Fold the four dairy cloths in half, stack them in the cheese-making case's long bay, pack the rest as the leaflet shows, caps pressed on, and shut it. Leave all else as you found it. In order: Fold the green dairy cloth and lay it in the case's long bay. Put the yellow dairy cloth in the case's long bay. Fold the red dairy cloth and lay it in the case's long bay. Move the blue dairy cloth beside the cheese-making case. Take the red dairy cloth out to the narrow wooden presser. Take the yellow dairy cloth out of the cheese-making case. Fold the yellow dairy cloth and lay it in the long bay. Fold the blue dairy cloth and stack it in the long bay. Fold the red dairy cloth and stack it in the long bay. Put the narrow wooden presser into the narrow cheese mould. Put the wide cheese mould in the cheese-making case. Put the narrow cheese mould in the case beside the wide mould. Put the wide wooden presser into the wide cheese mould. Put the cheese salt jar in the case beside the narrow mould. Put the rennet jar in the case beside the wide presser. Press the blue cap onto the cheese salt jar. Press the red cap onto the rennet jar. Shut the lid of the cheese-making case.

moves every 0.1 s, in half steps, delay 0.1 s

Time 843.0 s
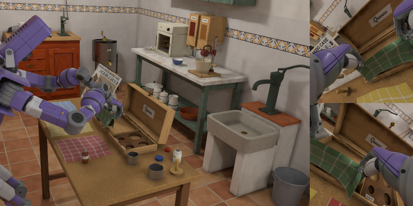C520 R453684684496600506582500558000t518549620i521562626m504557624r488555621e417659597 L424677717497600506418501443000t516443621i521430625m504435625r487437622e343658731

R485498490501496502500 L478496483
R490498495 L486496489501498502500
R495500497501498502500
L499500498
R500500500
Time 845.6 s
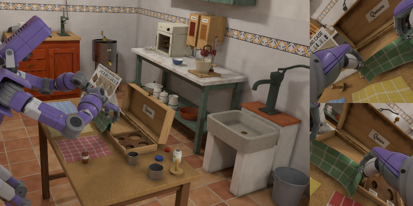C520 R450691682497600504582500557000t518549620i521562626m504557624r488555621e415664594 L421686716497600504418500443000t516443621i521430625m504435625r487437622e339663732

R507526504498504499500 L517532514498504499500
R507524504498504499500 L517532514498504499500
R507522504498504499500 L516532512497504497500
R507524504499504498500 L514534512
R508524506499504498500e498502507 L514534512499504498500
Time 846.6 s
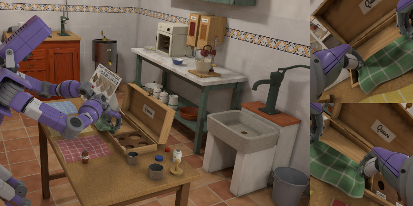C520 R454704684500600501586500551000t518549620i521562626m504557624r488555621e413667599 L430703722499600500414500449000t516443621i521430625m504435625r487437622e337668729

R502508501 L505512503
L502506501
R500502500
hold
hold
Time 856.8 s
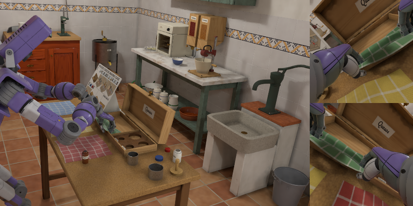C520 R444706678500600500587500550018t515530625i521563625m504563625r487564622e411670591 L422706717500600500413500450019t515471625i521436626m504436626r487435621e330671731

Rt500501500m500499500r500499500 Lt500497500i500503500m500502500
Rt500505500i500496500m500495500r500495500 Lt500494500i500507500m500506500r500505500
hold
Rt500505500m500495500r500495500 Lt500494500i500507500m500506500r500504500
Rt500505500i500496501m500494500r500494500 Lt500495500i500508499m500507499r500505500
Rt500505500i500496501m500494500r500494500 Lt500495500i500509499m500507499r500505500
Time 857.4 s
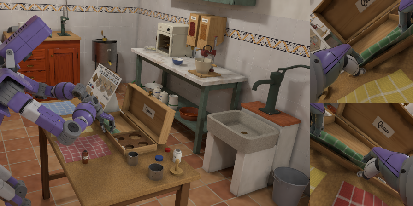C520 R444706678500600500587500550009t515536625i521560625m504559626r487559622e411670591 L422705717500600500413500450008t515464625i521441627m504441627r487440621e330671731

Rt500503500i500495500m500493499r500494499 Lt500500499i500506499m500508499r500505500
Rt500500499i500492499r500492499 Lt500493498i499508498m500505498r500509500
Ri500491499m500497498 Lr500510499
Rr501497499 Li499507498m501504498
Rt500506498i499495498m501496498r501496498 Lt501491498r501505498
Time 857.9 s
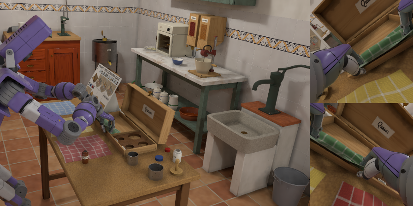C520 R444705678500600500587500550007t515533625i522555627m503556626r486554623e411670591 L422705717500600500413500451006t514466626i521445627m503445626r486446624e330671731

Rt500507499r501496498 Lr502506498
Rr501497499
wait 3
R496500499
R496498499 L496500499
L496498499
R496496499
R496494499 L498496501
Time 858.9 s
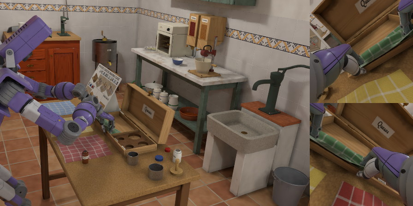C520 R444705678500600500587500550006t515534625i521555626m504556626r487555623e411670591 L422705717500600500413500451006t515466626i521445627m504445626r487446624e330671731

hold
R498494499 L498494501
R498492499
Rt501507498 L498492501
R498492501 L498492501
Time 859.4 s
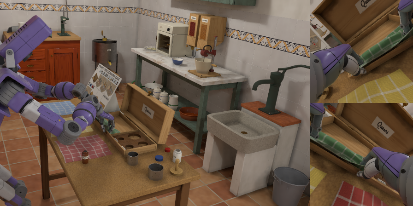C520 R444705678500600500587500550006t515534625i521555626m504556626r487555623e412670591 L422705717500600500413500451006t515467626i521446627m504446626r487447624e330671731

L498492501
R498494501
R498494499 L500494500
R498494499 L500492500
R498494499
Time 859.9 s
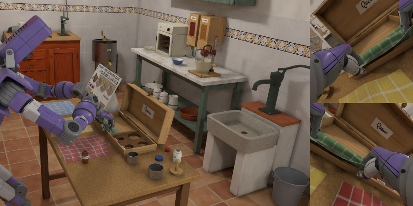C520 R444703678500600500587500550006t515534625i521555626m504555626r488555623e412669591 L421704717500600500413500451006t515467626i521446627m504446626r487447624e330670732

R498494499 L498494499
R498494499 L498494499
R498494499 L498494501
R498494499 L500494500
R498494501 L500492500
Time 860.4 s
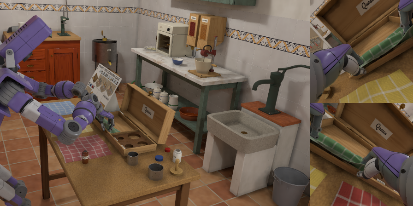C520 R444702678500600500587500550006t515534625i521555626m504555626r488555623e412669591 L421703717500600500413500451006t515468626i521447626m504446626r487447624e330670732

hold
hold
hold
R498500499 L499500498
R499502498 L499502498
R499504498 L499504498
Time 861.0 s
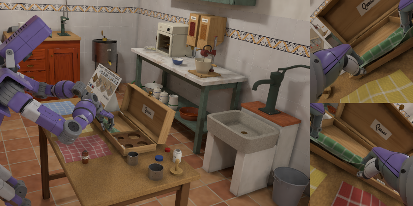C520 R443702678500600500587500550006t515534625i521555626m504555626r488555623e412669592 L421702717500600500413500451006t515468626i521447626m504446626r487447624e330670732

R500504500 L500504500
R500506500 L500506500
R500508500 L500506500
R500508500 L500508500
R500506500
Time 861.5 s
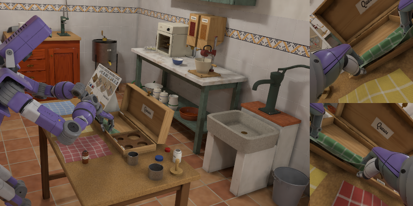C520 R443704678500600500587500550006t515533625i521554626m504555626r488554623e412670591 L421704717500600500413500451006t515468626i521447626m504447626r487448624e330671732

R500510500i500496499 L500506500
R500512500 L500510500
hold
R499508498 L500508500
hold
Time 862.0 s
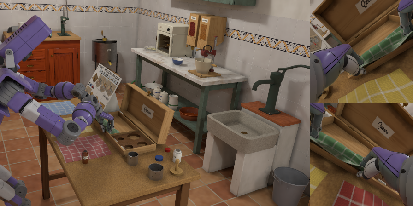C520 R443705678500600500587500550006t515533625i521554626m504555626r488554623e411670591 L421705717500600500413500451006t515468626i521447626m504447626r487448623e330671731

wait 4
Lt501501500
hold
hold
Lt500501500
L498504499
hold
Lt500501500
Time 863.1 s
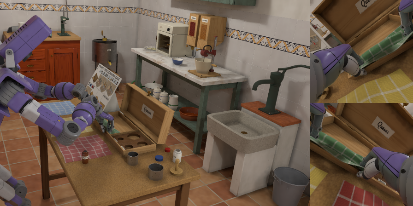C520 R443705678500600500587500550006t515533625i521554626m504555626r488554623e411670591 L422705717500600500413500451008t515471626i521448626m504448625r487449623e330671731

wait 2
Rt501499499 Lt499501500
Rt501499500
hold
Rt500499500r500498499
R498502499 L498504499
hold
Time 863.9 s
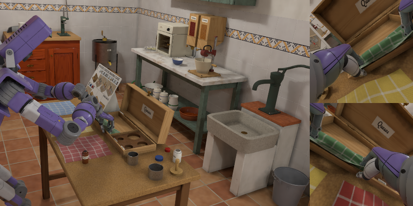C520 R444706678500600500587500550008t515530625i521553626m504554625r488553622e411670591 L422705717500600500413500451009t514473626i521449626m504448625r487449623e330671731

Rt500499500
Rt499498500
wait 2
Rt499499500
R498500499 L495500497
R498496499t500501500 L495498497
R498492499 L498494499
R498488499 L498488499
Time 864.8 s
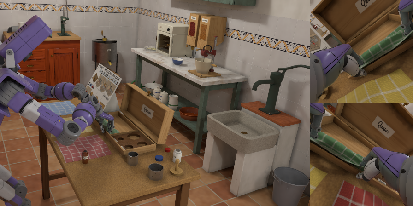C520 R444706678500600500587500550010t514528625i521553626m504553625r488553622e411670591 L421706717500600500413500451009t514473626i521449626m504448625r487449623e330671731

R498484499 L498484499
R498484499 L498484499
R498486499 L498486499
R498490499 L498490499
hold
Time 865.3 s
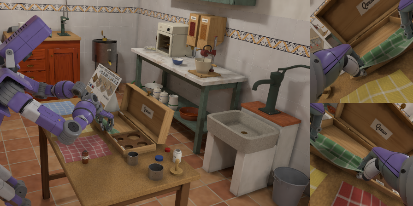C520 R443702678500600500587500550008t514529625i521552626m504553625r488552622e412669592 L421702717500600500413500451009t514473626i521450626m504448625r488451622e330670732

hold
hold
hold
R500498500t501510499i500496499m500496500r500495500 L500498500t501485498i500502499m500505500r500501500
L500496500
R500498500t501509499 Lt501486498
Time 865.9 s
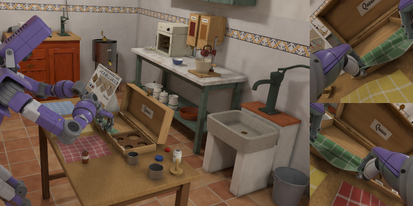C520 R443701678500600500587500550005t514531625i521550625m504552625r488551622e412669592 L421701717500600500413500450005t514470626i521451625m504449625r488452622e331670732

R500500500t500508499m500496500 Lt500489499i501500500m500503500
Rt500504499i500499500m500499500 Lt501484495i499507498m500503498
Rt501516495i499493498m500495498 Lt503472488i498515494m500508496
Rt503528489i498485494m500491495 Lt504463481i497522490m501512493
Rt505536483i498480491m501488494
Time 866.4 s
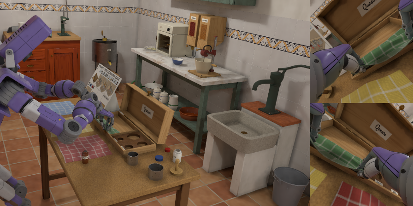C520 R443701678500600500587500550000t514536625i521550626m504551626r488547622e412669592 L421701717500600500413500450000t515460626i520447626m504451626r488453622e331670732

hold
Li498523489
Ri497480490m498488493
hold
hold
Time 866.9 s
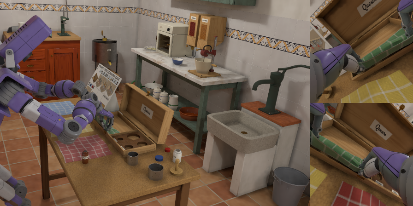C520 R443701678500600500587500550000t512540624i521549625m508551627r488547622e412669592 L421701716500600500413500451000t514457624i521448626m503452626r488453622e331670732

Rm498487493
Rt507532484
hold
hold
hold
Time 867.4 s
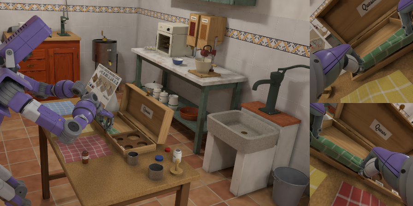C520 R443701678500600500587500550000t512540624i522549625m506551627r488547622e412669592 L421701716500600500413500451000t513456624i521448626m502451626r488453622e331670732

hold
hold
R502488499 L501488502
R504474501 L503474503
R507460502 L504458505
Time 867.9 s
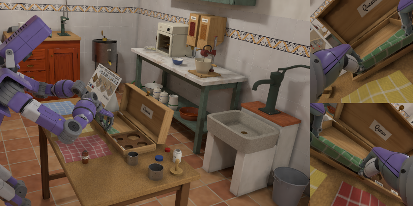C520 R443699678500600500587500550000t512540624i522549625m506551627r488547622e412669592 L421699716500600500413500451000t513456624i521448626m502450627r488453622e331670732

R507450502 L506450505502498499500
R507442502e516470512 L506442505
R507436502e518466511 L504436505
R505436503 L504436505
R505436503 L504436505e519464509
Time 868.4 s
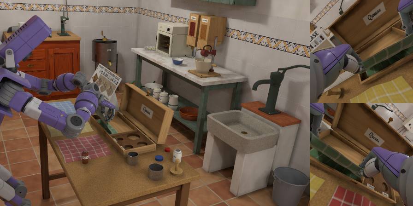C520 R445685679500600500587500550000t512540624i522549625m506551627r488547622e416663595 L422685717500600500414500450000t513456624i521448626m502451627r488453622e335664733

R506436500 L504436505
R504436501 L504436505
R504438501 L504438505
R505436503 L504434505
R505438503 L504436505
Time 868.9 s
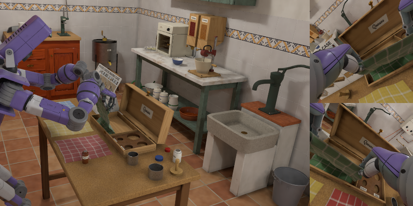C520 R446669679500600500587500550000t512540624i522549625m506551627r488547622e419655599 L424668718500600500414501450000t513456624i521448626m502450627r488453622e340656734

R504440501 L504440505
R504444501 L504444505
R504450501 L503452503
R504466501 L503466503
R504478499 L501476504
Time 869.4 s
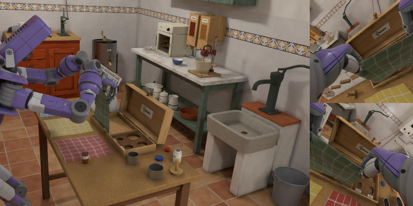C520 R447654680500600500587500550000t512540624i522549625m506551627r488547622e421647604 L425654719500600500413500450000t513456624i521448626m502450627r488453622e346647734

R502490499 L501488502
hold
hold
hold
hold
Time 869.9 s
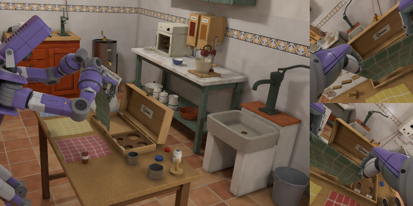C520 R447652680500600500587500550000t512540624i522549625m506551627r488547622e421645605 L425652719500600500413500450000t513456624i521448626m502450627r488453622e347645734

hold
hold
hold
hold
hold
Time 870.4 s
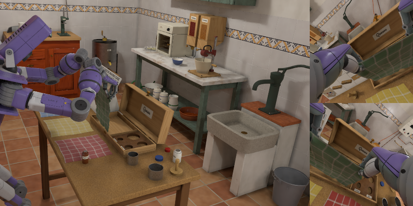C520 R447652680500600500587500550000t512540624i522549625m506551627r488547622e421645605 L425652719500600500413500450000t513456624i521448626m502450627r488453622e347645734

hold
hold
hold
hold
hold
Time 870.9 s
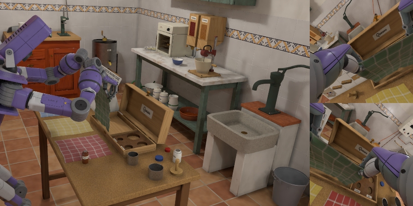C520 R447652680500600500587500550000t512540624i522549625m506551627r488547622e421645605 L425652719500600500413500450000t513456624i521448626m502450627r488453622e347645734

hold
hold
hold
R506506500 L503508503
R511514503500498500500 L507514504500498500500
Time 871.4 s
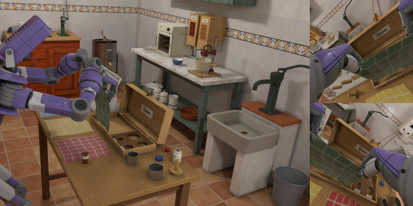C520 R447652680500600500587500550000t512540624i522549625m506551627r488547622e421645605 L425652719500600500413500450000t513456624i521448626m502450627r488453622e347645734

R521520506 L517520508
R528524510500498500500 L523522514500498500500
R530526516 L528524517
R530528518 L529526521
R530528516e500500506 L529528521
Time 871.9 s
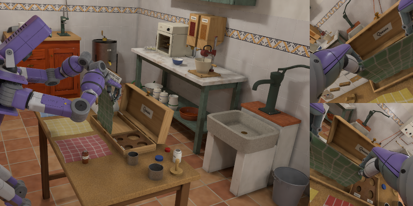C520 R453657683500600500586500551000t512540624i522549625m506551627r488547622e421646606 L430657721500600500414500449000t513456624i521448626m502450627r488453622e348647732

R530530516 L528532519e503502497
R529530514 L526532517
R527532515 L527530519
R529534514 L527532519
R530532516499500498500 L527532519
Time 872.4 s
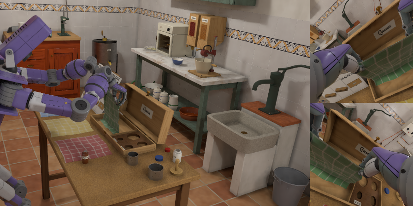C520 R460665688499600500586500551000t512540624i522549625m506551627r488547622e420647608 L438665726500600500414500449000t513456624i521448626m502450627r488453622e350647731

R530532516 L527532519
R530532516 L528534519
R529532514 L528532519
R529532514 L527532519
R529532514 L527532519
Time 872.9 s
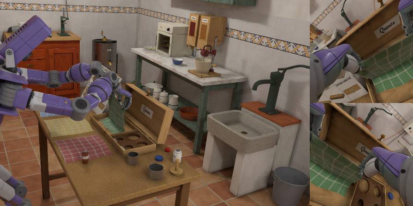C520 R468673692500600500586500551000t512540624i522549625m506551627r488547622e419647613 L445673730500600500414500449000t513456624i521448626m502450627r488453622e352648727

R527530515 L527532519
R530532516 L527532519
R529530514 L527532519
R527528513 L524528516
R522524510 L519524515
